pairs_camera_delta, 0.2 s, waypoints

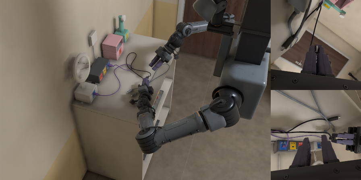R 106 -141 1859, -64 72 26, 47 64 -61, 27. L 62 -54 1812, 7 -68 73, -42 -68 -60, 8. Base. Camera 1345, -1 -69 -73

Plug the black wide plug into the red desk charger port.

R: position x=-1 y=+4 z=-4 | L: position x=-6 y=-2 z=-1 rotation rx=+2.8 ry=-1.5 rz=+9.0 grip=-8
